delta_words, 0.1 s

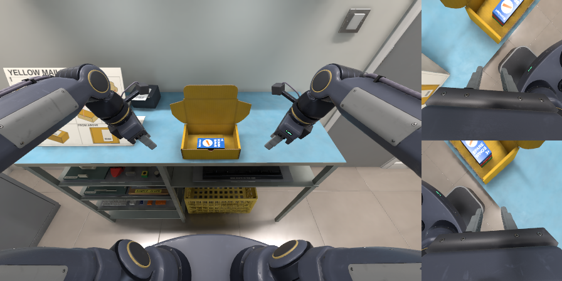R 192 384 336, -26 95 17, 58 1 82, 40. L -193 383 336, 26 95 17, 59 -1 -81, 40. Base. Head 0 49. Camera 535, 0 75 66, 100 0 0

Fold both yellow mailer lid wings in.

R left 4 up 7 away 9 ccw 3 L right 6 up 10 away 7 tipaway 1 cw 2 close 40 B500500500 E500500
